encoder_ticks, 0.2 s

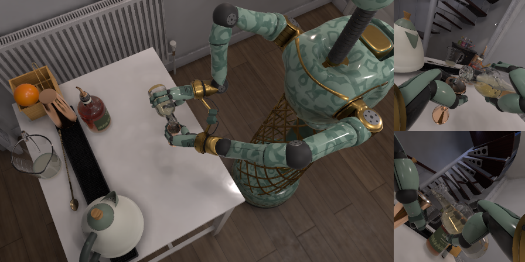R joints 124 17 22 118 14 86 -29, 525 -189 172, 75 -20 -63, 61 -16 77, 40, tips 13 14 104, 18 65 104, 4 68 105. L joints 103 2 46 72 132 -15 -111, 517 -125 141, -3 -92 -39, -100 0 6, 0, tips 12 -32 104, 17 -47 104, 4 -42 103. Torso joints 747. Camera 679 300 1084, -22 -36 -91, -88 48 2
3463,2238,2303,3391,2205,3025,1715,40,13,14,104,18,65,104,4,68,105,3218,2074,2567,2871,3551,1873,781,0,12,-32,104,17,-47,104,4,-42,103,747

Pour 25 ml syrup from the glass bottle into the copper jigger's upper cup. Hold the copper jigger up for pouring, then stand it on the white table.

3459,2242,2306,3393,2201,3028,1725,26,17,53,90,17,40,97,4,54,101,3219,2074,2566,2872,3553,1872,780,0,13,-38,102,18,-44,103,4,-41,102,747
